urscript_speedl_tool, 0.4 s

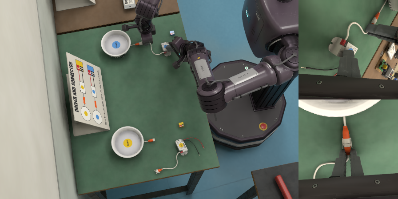R -46 1722 941, 2 100 0, -20 0 98, 8. L 59 1700 897, -54 71 46, -53 -71 46, 0. Base. Camera 1735, -2 93 35, 100 2 0

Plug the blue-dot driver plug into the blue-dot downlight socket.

speedl(in_tool([-0.009, -0.001, 0.000, 0.00, 0.00, 0.00]), a=5) # right
rq_move(243) # right
speedl(in_tool([0.000, 0.000, 0.000, 0.00, 0.00, 0.00]), a=5) # left
rq_move(255) # left
set_base([0.000, 0.000, 0.000])
